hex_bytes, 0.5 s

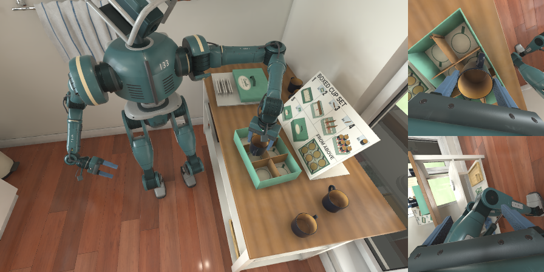R -503 1008 551, 86 50 -10, -50 86 -1, 110. L 234 701 518, 0 100 -1, -87 0 50, 74. Base. Camera 1616, 0 78 62, 100 0 0

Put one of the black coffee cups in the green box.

8008008008008008000007FB805AAA800800800747800800800
